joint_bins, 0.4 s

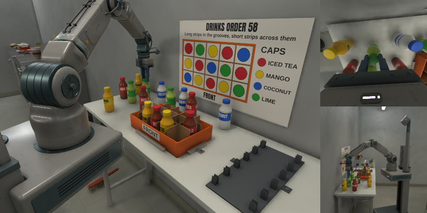R joints -14 50 0 71 -1 59 34, 677 153 127, 0 -1 -100, -33 -94 1, 28. Torso joints 533. Base. Camera -226 -519 434, 77 50 -39, 53 -85 -2

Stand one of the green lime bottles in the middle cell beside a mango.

130 110 128 127 128 148 126 56 128 128 128 128
